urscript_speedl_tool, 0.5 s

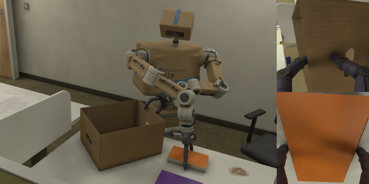R 300 716 993, 19 98 -8, 38 0 93, 126, tips 0 -74 146, 0 74 147. L 95 576 1186, -79 42 -45, 37 91 21, 33, tips 0 24 145, 0 -26 146. Camera 734, 3 37 93, 100 -8 0

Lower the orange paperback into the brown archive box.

speedl(in_tool([0.000, 0.000, 0.000, 0.00, 0.00, 0.00]), a=5) # right
rq_move(17) # right
set_thumb([0.000, 0.013, 0.000]) # right
set_index([0.000, -0.015, 0.000]) # right
speedl(in_tool([0.000, 0.000, 0.000, 0.00, 0.00, 0.00]), a=5) # left
rq_move(236) # left
set_thumb([0.000, -0.024, -0.008]) # left
set_index([0.000, 0.045, -0.014]) # left
